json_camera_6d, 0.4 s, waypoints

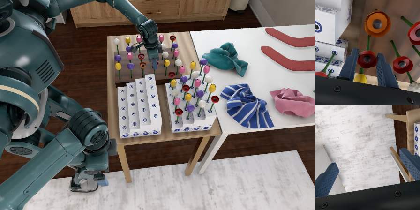R -151 161 641, -3 56 83, -12 -83 55, 110. L -14 -202 1108, 11 54 83, -13 -82 55, 32. Base. Camera 945, 3 -56 -83
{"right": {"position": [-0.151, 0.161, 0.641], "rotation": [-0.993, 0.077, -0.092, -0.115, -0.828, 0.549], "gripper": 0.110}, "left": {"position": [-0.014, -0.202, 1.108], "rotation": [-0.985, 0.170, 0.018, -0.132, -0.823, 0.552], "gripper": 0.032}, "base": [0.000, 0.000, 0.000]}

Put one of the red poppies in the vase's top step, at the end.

{"right": {"position": [-0.151, 0.161, 0.641], "rotation": [-0.993, 0.077, -0.092, -0.115, -0.828, 0.549], "gripper": 0.110}, "left": {"position": [-0.014, -0.211, 1.095], "rotation": [-0.985, 0.170, 0.017, -0.132, -0.823, 0.552], "gripper": 0.022}, "base": [0.000, 0.000, 0.000]}
